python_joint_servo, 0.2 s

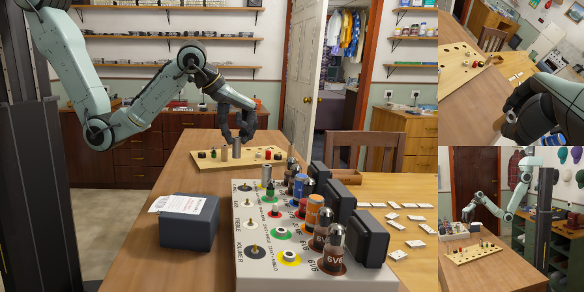R joints -8 17 117 22 -100 -25, 589 165 168, 4 4 -100, 73 68 5, 18, tips 19 36 148, 31 72 150, 8 74 149, -13 51 67. Torso joints 720. Base. Camera 863 -609 388, -38 88 -29, 92 40 1
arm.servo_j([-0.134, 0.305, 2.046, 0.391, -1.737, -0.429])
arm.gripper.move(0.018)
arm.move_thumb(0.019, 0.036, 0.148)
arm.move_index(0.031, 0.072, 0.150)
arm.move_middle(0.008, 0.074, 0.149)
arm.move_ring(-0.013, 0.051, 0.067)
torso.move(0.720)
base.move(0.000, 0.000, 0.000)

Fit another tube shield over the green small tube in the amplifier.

arm.servo_j([-0.047, 0.392, 1.940, 0.443, -1.747, -0.497])
arm.gripper.move(0.003)
arm.move_thumb(0.020, 0.048, 0.145)
arm.move_index(0.030, 0.065, 0.148)
arm.move_middle(0.008, 0.068, 0.147)
arm.move_ring(-0.013, 0.051, 0.068)
